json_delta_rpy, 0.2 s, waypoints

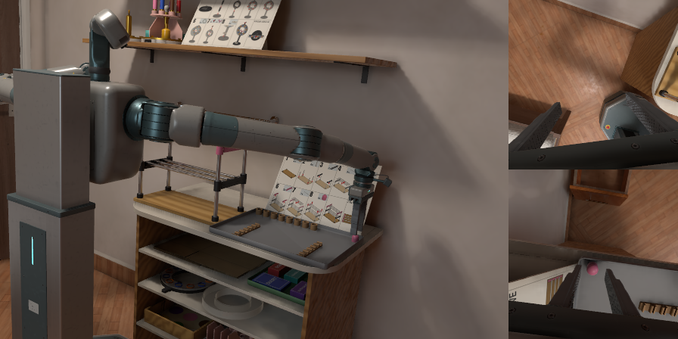R 635 -695 51, 0 0 -100, -100 5 0, 47. L 419 480 261, 0 0 -100, 39 -92 0, 128. Base. Camera -956 -1132 602, 85 47 -22, 50 -86 8

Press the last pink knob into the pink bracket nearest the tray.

{"right": {"position": {"x": 0.1, "y": 0.0, "z": 0.0}, "rotation": {"roll": 0.2, "pitch": -0.1, "yaw": 0.1}}, "left": {"position": {"x": -0.1, "y": 0.8, "z": -0.3}, "rotation": {"roll": 0.0, "pitch": 0.0, "yaw": -0.3}}, "base": {"forward": 0.0, "left": -0.2, "turn_left": 0.0}}
